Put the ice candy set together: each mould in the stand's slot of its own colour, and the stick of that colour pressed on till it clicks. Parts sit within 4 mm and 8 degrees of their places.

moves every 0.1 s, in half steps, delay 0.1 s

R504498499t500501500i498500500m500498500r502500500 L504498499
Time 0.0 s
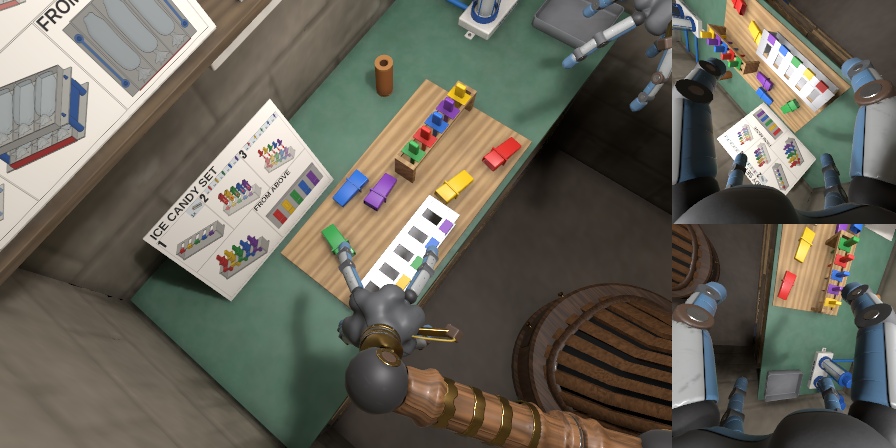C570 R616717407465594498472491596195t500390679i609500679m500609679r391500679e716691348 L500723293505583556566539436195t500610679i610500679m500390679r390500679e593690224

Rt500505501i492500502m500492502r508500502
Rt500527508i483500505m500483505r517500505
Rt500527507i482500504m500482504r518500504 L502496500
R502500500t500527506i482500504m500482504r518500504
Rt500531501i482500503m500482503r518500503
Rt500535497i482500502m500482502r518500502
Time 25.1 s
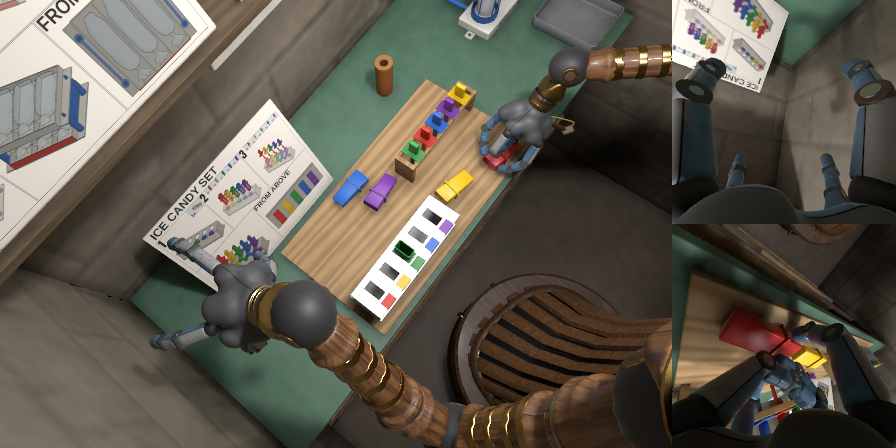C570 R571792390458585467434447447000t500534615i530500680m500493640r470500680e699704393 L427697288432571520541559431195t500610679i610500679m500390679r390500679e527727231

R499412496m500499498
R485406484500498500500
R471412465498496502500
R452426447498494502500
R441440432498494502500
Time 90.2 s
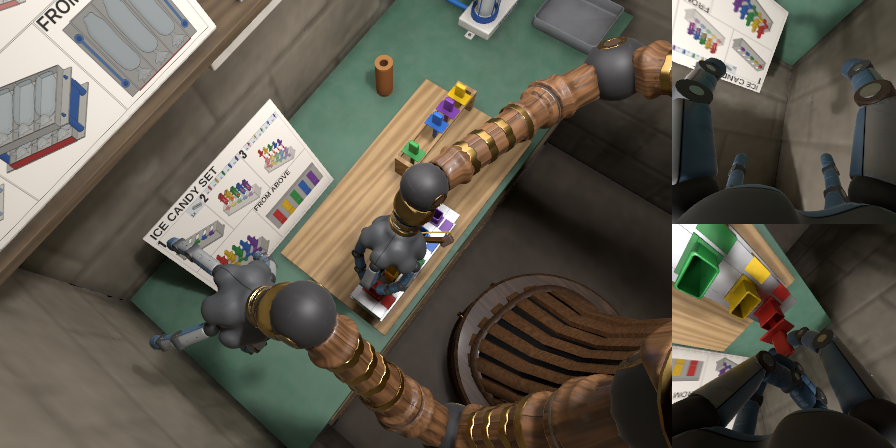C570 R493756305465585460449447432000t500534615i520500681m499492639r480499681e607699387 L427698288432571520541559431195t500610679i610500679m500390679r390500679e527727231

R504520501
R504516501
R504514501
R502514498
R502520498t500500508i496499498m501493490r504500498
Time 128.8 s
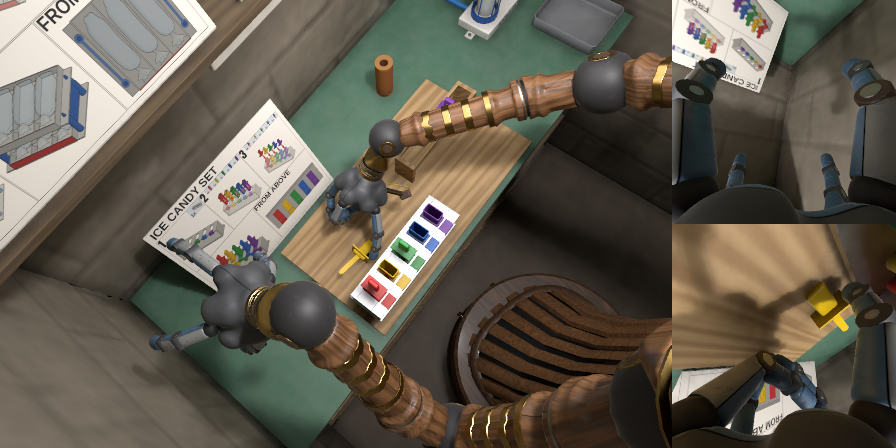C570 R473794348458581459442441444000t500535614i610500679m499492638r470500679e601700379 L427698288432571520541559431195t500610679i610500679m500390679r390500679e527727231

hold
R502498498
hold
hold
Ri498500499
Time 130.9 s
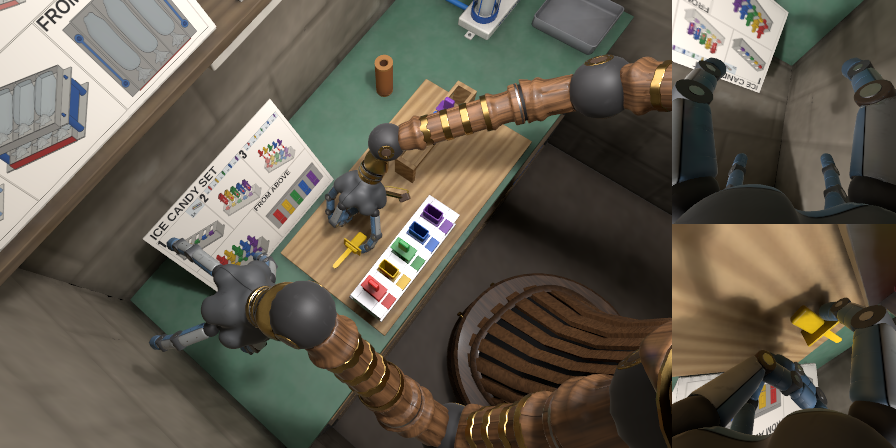C570 R473795348457581459441441444000t500535614i574500680m499492638r470500679e601700379 L427698288432571520541559431195t500610679i610500679m500390679r390500679e527727231

Ri485500499
Rt500499506
hold
hold
hold
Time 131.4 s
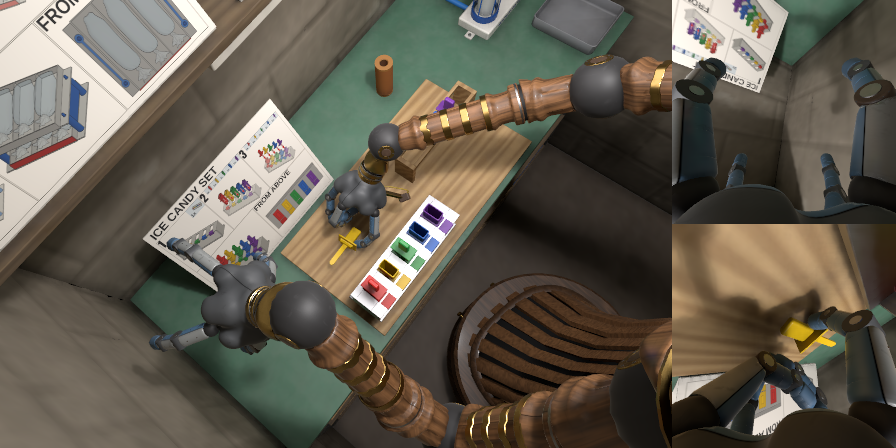C570 R473795348457581459441441444000t500535615i558500679m499493639r470500679e601700379 L427698288432571520541559431195t500610679i610500679m500390679r390500679e527727231

Rt500499507i489500500
Ri493500502
Ri493500502
Ri493500501
Ri493500501
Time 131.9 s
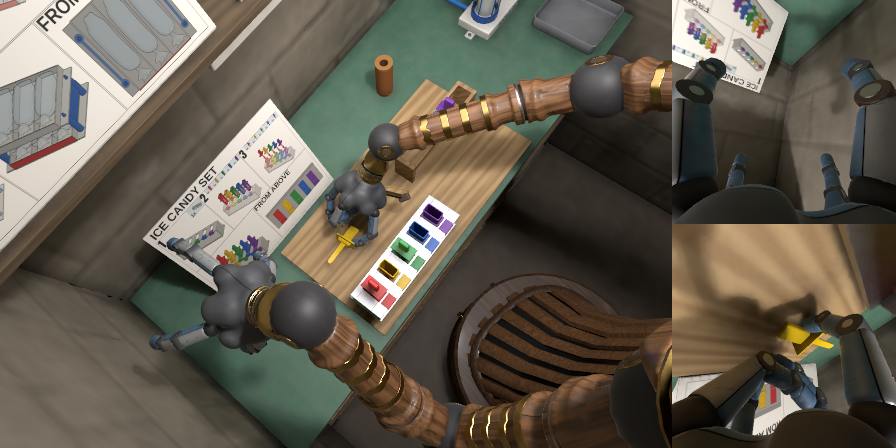C570 R473795348457581459442441444000t500535615i549500681m499493639r470500679e601700379 L427698288432571520541559431195t500610679i610500679m500390679r390500679e527727231

Rt500499506i492500501
Rt500499505i490500499
Ri488500498
Rt500499506i487500497
Rt500499507i492500498
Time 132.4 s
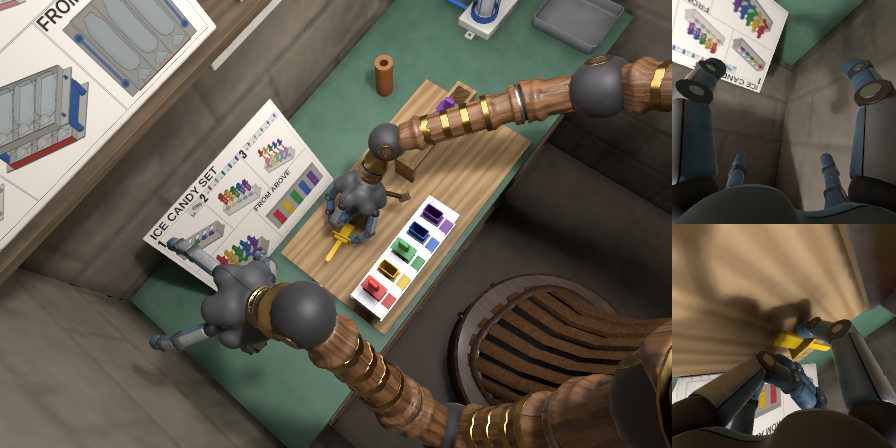C570 R473795348457581459441441444000t500535614i536500680m499493639r470500679e601700379 L427698288432571520541559431195t500610679i610500679m500390679r390500679e527727231

Ri497500499
hold
Ri501500500
R506498499500498500500
R511500498498494502500t500499506
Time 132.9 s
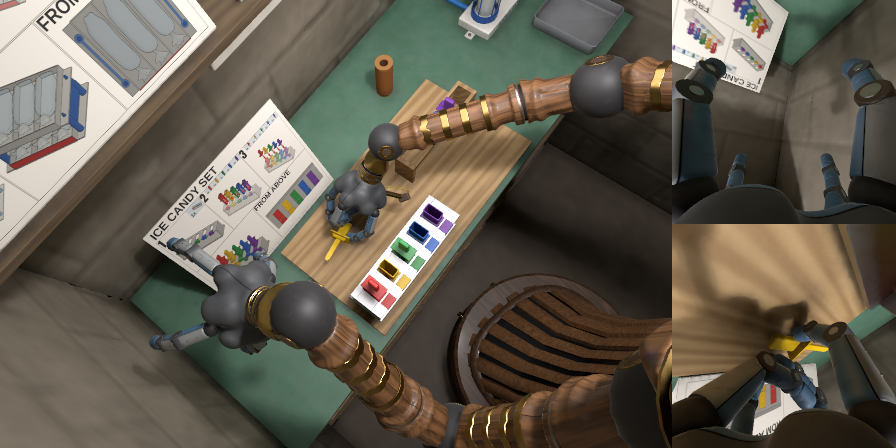C570 R473795348458581459442441444000t500535615i532500679m499493639r470500679e601700379 L427698288432571520541559431195t500610679i610500679m500390679r390500679e527727231

R515500497497490503500t500499505
R517500497497488503500
R515500497498490502500t500499506
R513500499498492502500t500499507
R511500498
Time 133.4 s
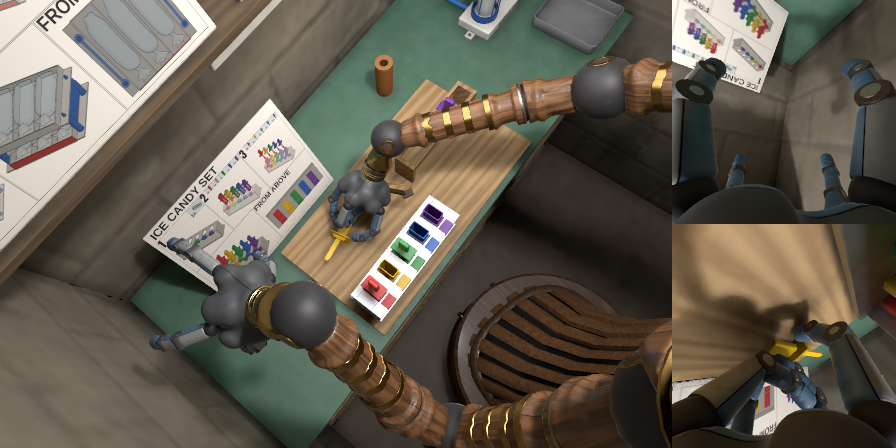C570 R476796348460579454449439440000t500535614i532500679m499492639r470500679e602701379 L427697288432571520541559431195t500610679i610500679m500390679r390500679e527727231

hold
Rt500499507
Ri501499500r500499500
Rt500499506i499499501r503499500
Rt500499505i493499500r507499500
hold
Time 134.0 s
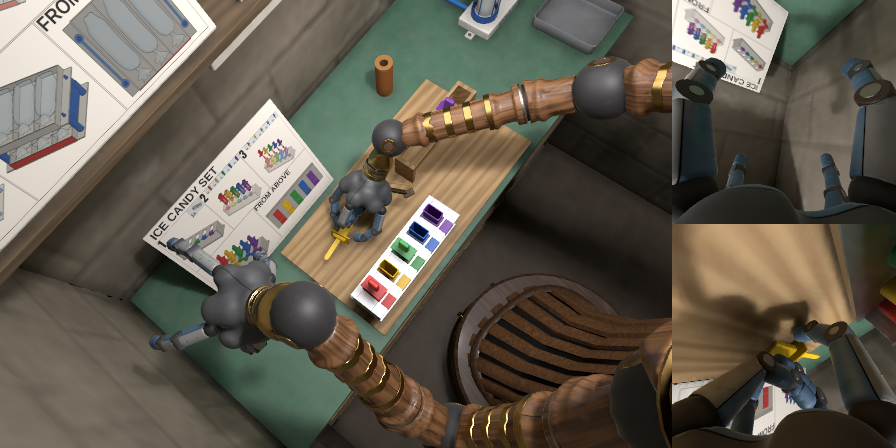C570 R476796348460579453449438440000t500535615i531500679m499493639r471501679e602702379 L427698288432571520541559431195t500610679i610500679m500390679r390500679e527727231

Rt500499506i493498500
Rt500499507i493498500
Ri493498500
Ri493498500r502499500
Rt500499507i493498499
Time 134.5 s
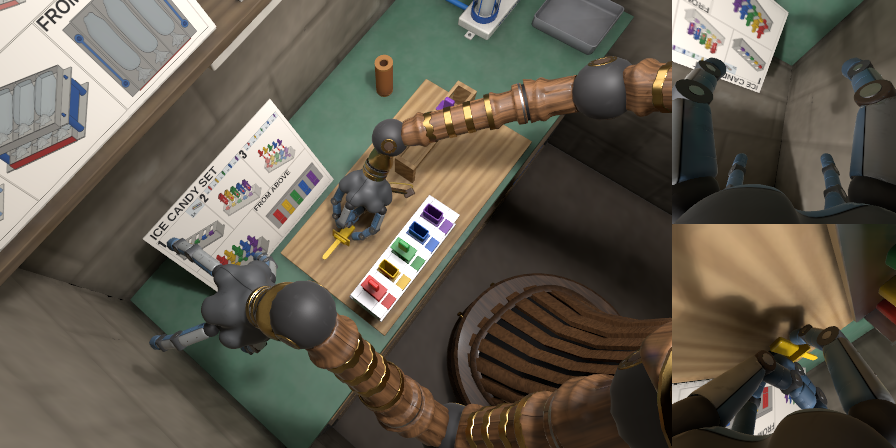C570 R477796347460579453449438440000t500535614i524500680m499492639r477500679e602702379 L427697288432571520541559431195t500610679i610500679m500390679r390500679e527727231

Ri493497499
Rt500499506i491497498
Rt500499505i490497497
Ri488496495
Rt500499506i488496493
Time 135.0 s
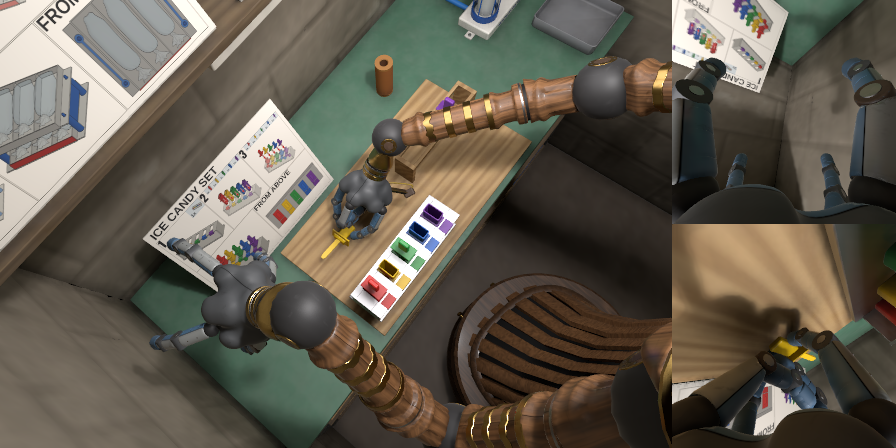C570 R477795347460579453449438440000t500535614i519500681m499493639r477499680e602702379 L427697288432571520541559431195t500610679i610500679m500390679r390500679e527727231

Rt500500507i491496495
R502494500t500499503i502500501
R502474500t500499503e499490516
R502448500
R502422500t500499503i499501500
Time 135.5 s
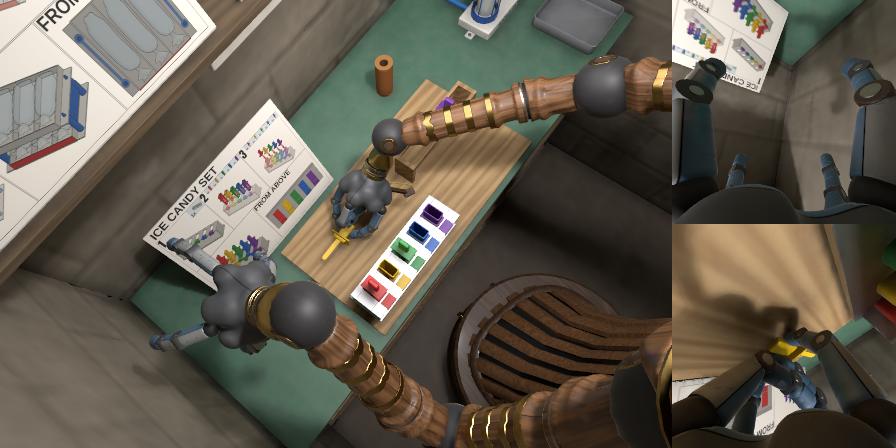C570 R476794347460579453449438440000t500535614i519499681m499492638r476499680e603701380 L427698288432571520541559431195t500610679i610500679m500390679r390500679e527727231

R504412499497500503500t500499501i498501499r501500500
R509420494488506510500
R515430489480512516500e560526517
R518438483477514522500e573540503
R521440480476516526500e578552488
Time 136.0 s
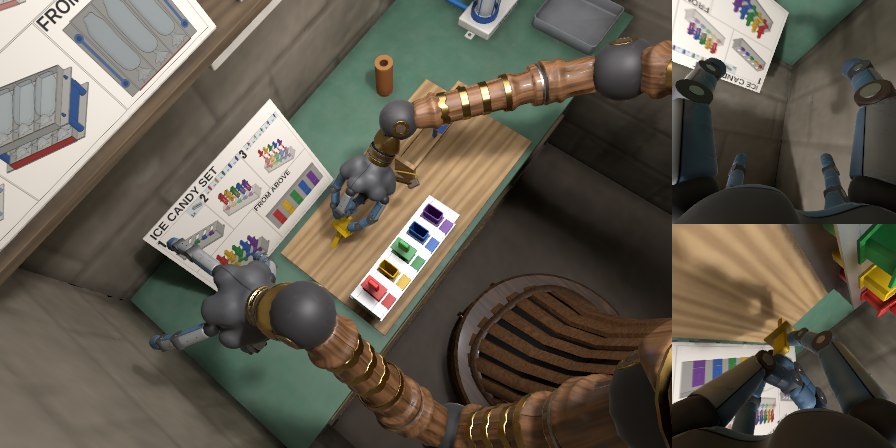C570 R477773346452573450450431447000t500534613i520500681m499492639r476499680e614702389 L427698288432571520541559431195t500610679i610500679m500390679r390500679e527727231

R524444474476516526500e582558472
R526448473476516526500e578558459
R524454472478516526500
R522462472483514523500
R520476476488510518500
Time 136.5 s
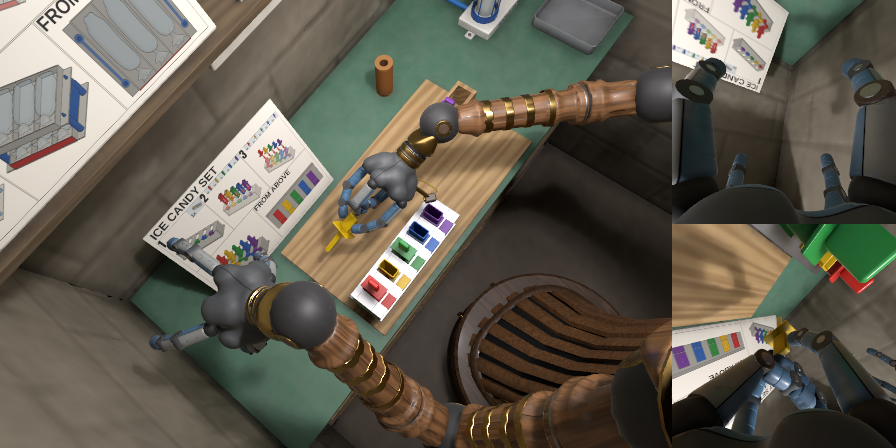C570 R482757340430548447462412470000t500534612i519500681m499491638r476499680e636717381 L427697288432571520541559431195t500610679i610500679m500390679r390500679e527727231

R516486483491506512500
R510492492
R505496497
hold
hold
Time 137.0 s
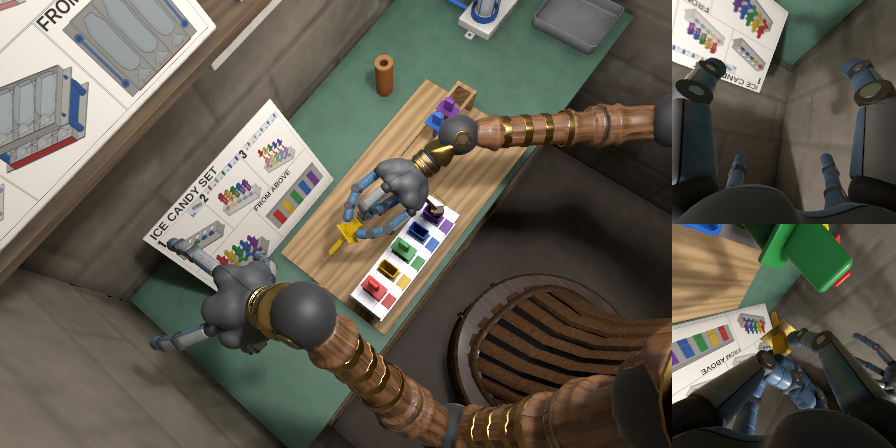C570 R485753336424538448469408478000t500534612i519500681m499492639r476499680e643724373 L427698288432571520541559431195t500610679i610500679m500390679r390500679e527727231

hold
hold
hold
hold
R505490497503498495500t500501509
R508478493509494488500t500500508
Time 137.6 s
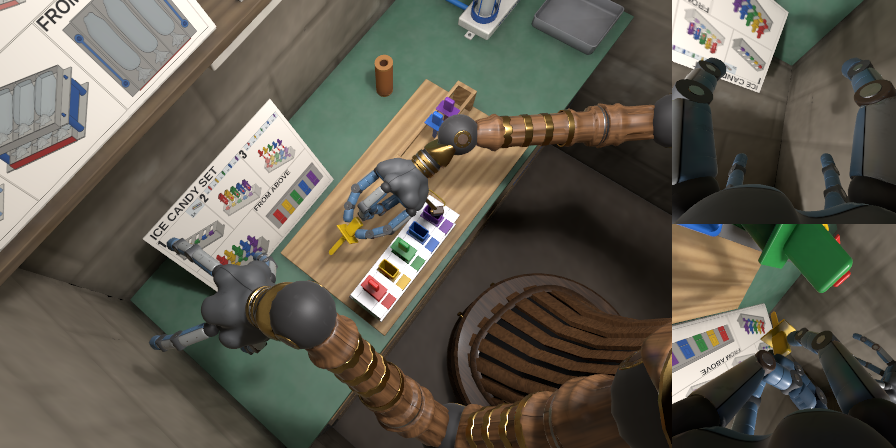C570 R485753336424538448469408478000t500534612i519500681m499492639r476499680e643724373 L427698288432571520541559431195t500610679i610500679m500390679r390500679e527727231

R511470486514490483500t500500506
R515468479517488479500t500499506
R520468474520488476500
R523468470522488474500t500499507
R523470468524488474500e438442552
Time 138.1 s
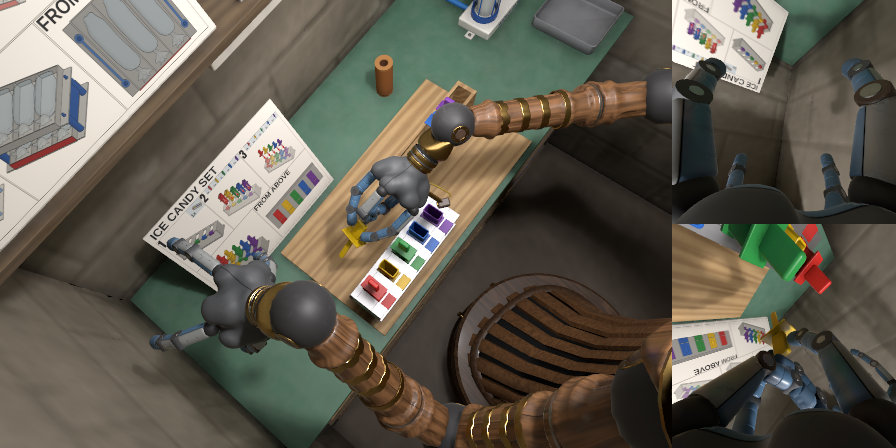C570 R488747332436557448456418463000t500535614i519500681m499492639r476499680e636716384 L427698288432571520541559431195t500610679i610500679m500390679r390500679e527727231

R524470466526486475500
R526472465526486475500
R526476465526486475500
R526478463525486477500
R526480463525486477500
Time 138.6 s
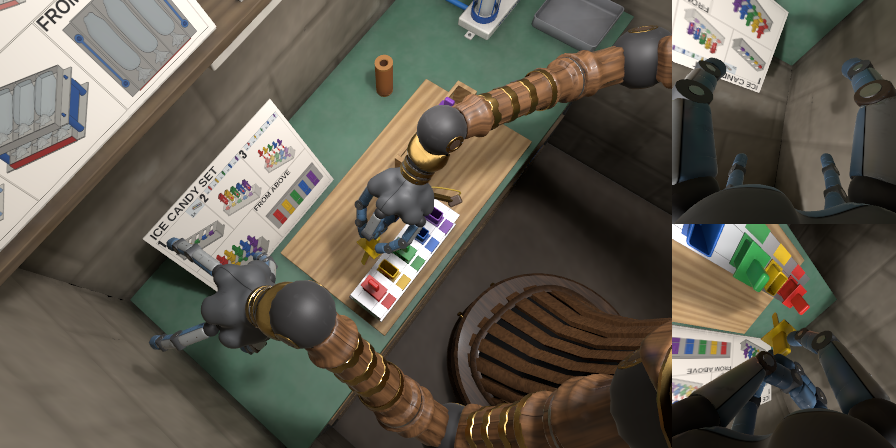C570 R496740322461583460445444438000t500535614i519500681m499492639r476499680e614697395 L427698288432571520541559431195t500610679i610500679m500390679r390500679e527727231

R526486465525486479500
R523494468522488482500
R517502477517492485500
R511506488512494490500
R505506495
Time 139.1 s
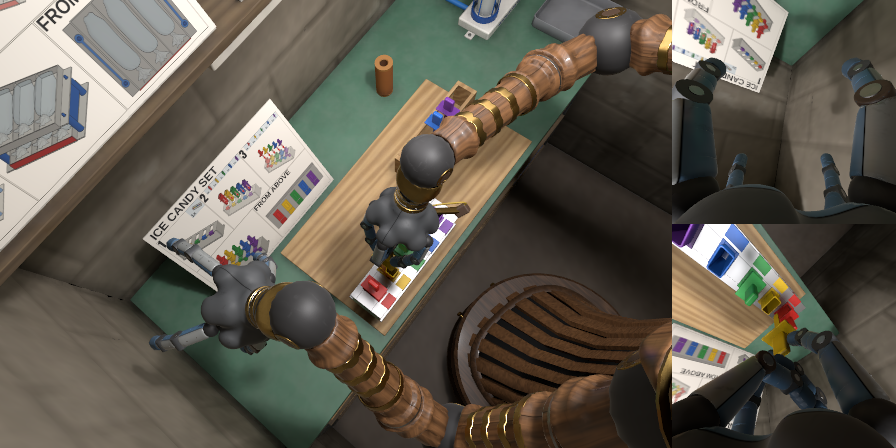C570 R501739315478594475444467424000t500535614i519500681m499492639r476499680e601688393 L427698287432571520541559431195t500610679i610500679m500390679r390500679e527727231

R505502497502498498500
hold
hold
Rt500499506i498499497r508501498
Ri499499498r508502499
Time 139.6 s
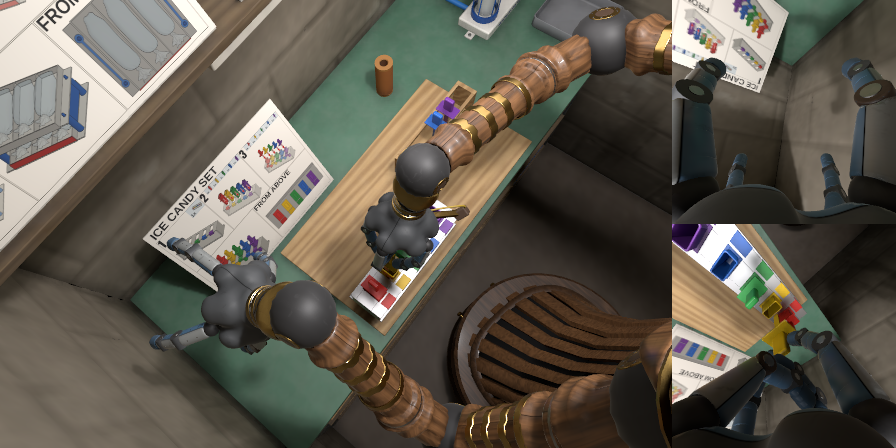C570 R502740314481595477445470422000t500535614i519500681m499492639r476499680e598686392 L427697288432571520541559431195t500610679i610500679m500390679r390500679e527727231

Rr507503499
Rt500500507i495499496r509503498
Rt500500508i491500495r512501496
Ri488500494r513499494
hold
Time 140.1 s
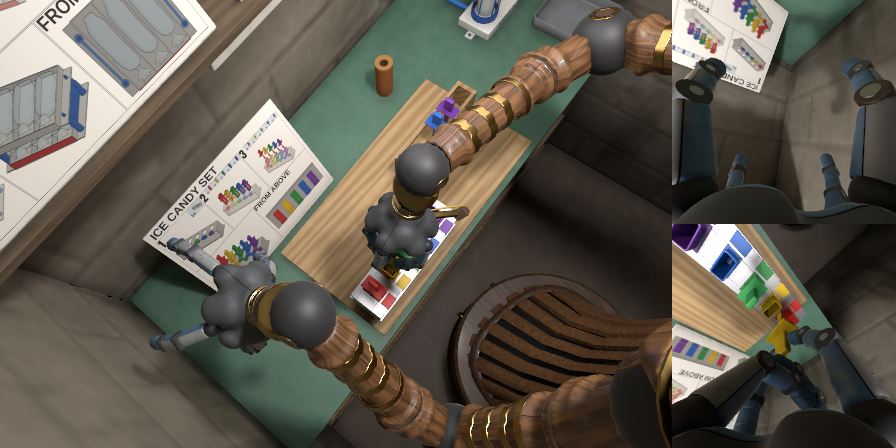C570 R502740314481595477445470422000t500535614i521499680m499492639r480502681e598686392 L427698288432571520541559431195t500610679i610500679m500390679r390500679e527727231

hold
hold
R500498500505512497500t500498505i493502498r500497498
R500500500511522496500t500498506i490503498r498496499e476486489
R498500500515526495500r498495498
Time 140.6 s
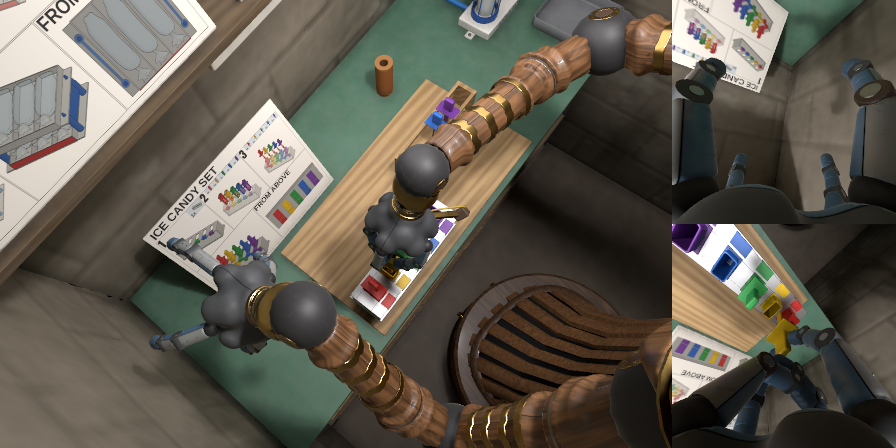C570 R502740315481596479442472424000t500535614i521499680m499493639r481501681e597686392 L427697288432571520541559431195t500610679i610500679m500390679r390500679e527727231

R498500500513524495500i489502496r504497497
R500504498509514498500t500499508i489500494r510500494
R502512500i493498496r514504494
R504524501
R504534501
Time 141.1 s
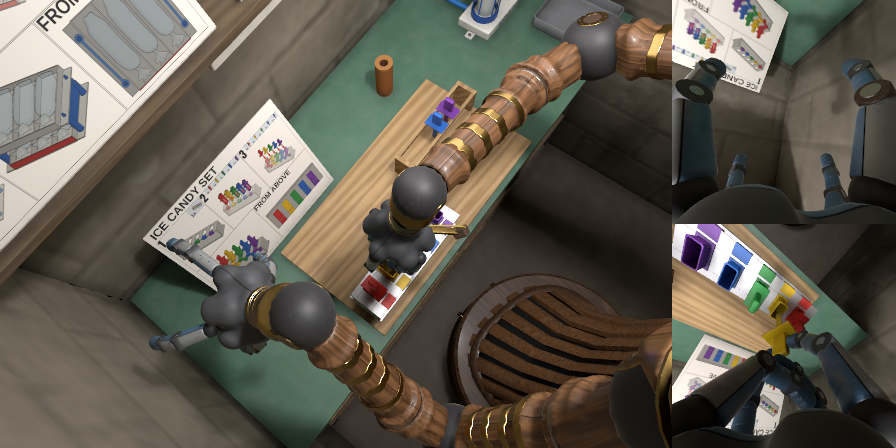C570 R501742315482598491429481432000t500535614i517502680m499492639r476497680e593684388 L427698287432571520541559431195t500610679i610500679m500390679r390500679e527727231

R504544499t500499506i499498498
R504552499i499497498
R502550498e508516491
R502544500i492498495e506512493
R504534501t500499507i487501493e505512495
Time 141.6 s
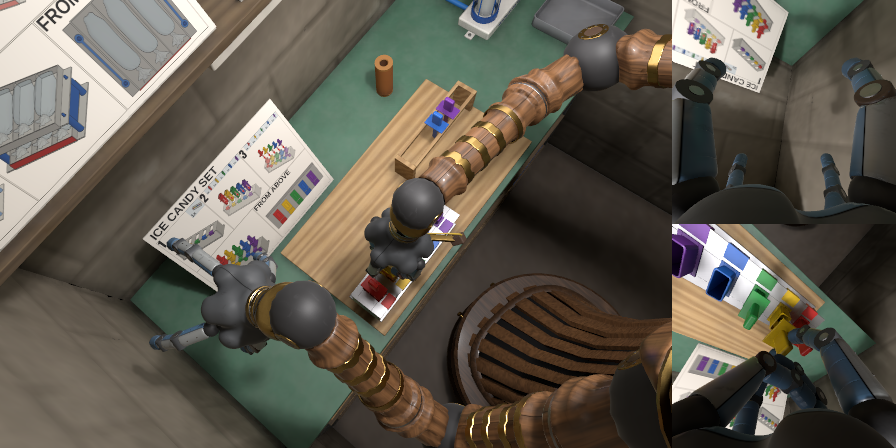C570 R501754315482598491429481432000t500535614i524498681m499492639r482500678e595689386 L427698288432571520541559431195t500610679i610500679m500390679r390500679e527727231

R504522499i485502492e503510495
R504516501e503506495
R504514501e501504496
R502514500t500499508i495501500
R502518500500502500500t500499506i493500499
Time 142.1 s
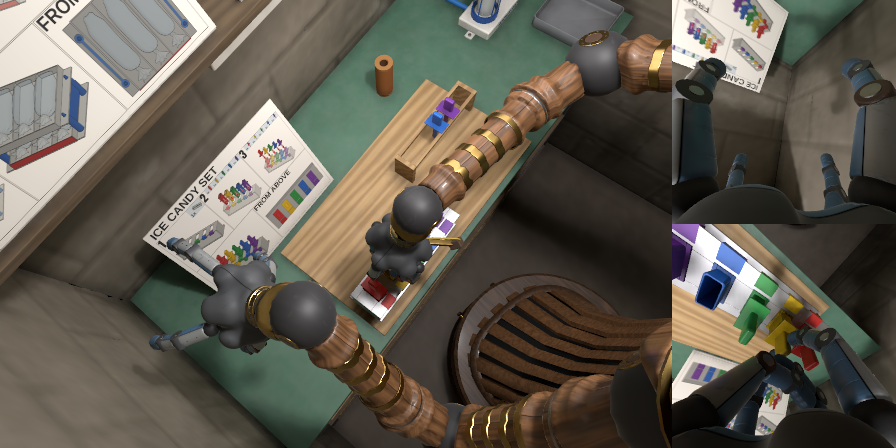C570 R501761315481598491430480432000t500535614i520500679m499493639r480501679e596692385 L427697287432571520541559431195t500610679i610500679m500390679r390500679e527727231

R502522500i493500500
R504518499i491500498
R504522499i488500495
R504526499t500499507i485499492
R504526501
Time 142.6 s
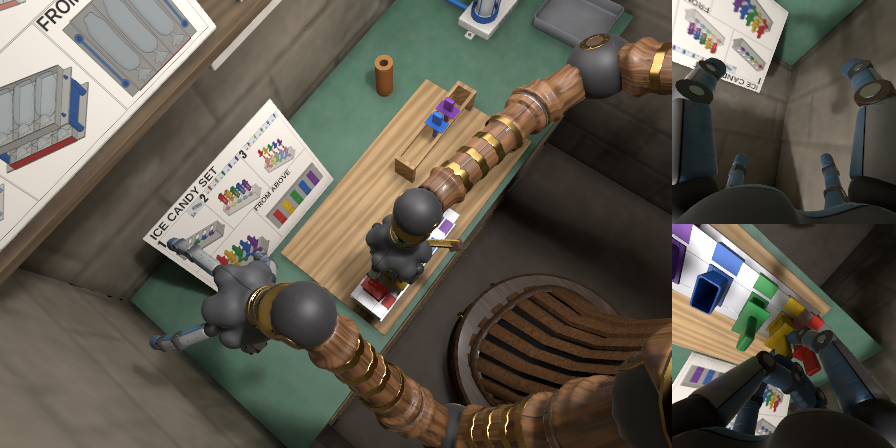C570 R501763315481598491429480432000t500535614i521500681m499492638r481501679e597693384 L427697287432571520541559431195t500610679i610500679m500390679r390500679e527727231

hold
R502516500
R502506500
R502500500
R502494500
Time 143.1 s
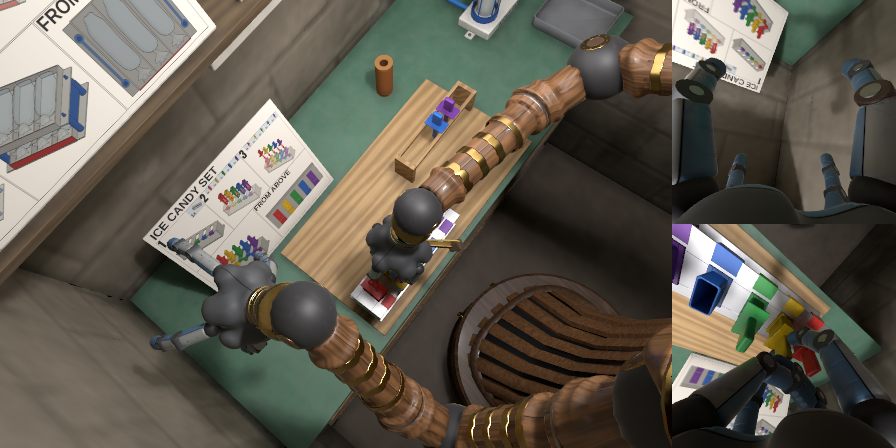C570 R501764315481598491429480432000t500535614i521500681m499492639r480501679e597693384 L427698288432571520541559431195t500610679i610500679m500390679r390500679e527727231

R504492501t500499506i496500498
Ri494501496
Rt500499507i491501495
Rt500499508i487501493
Ri485501492
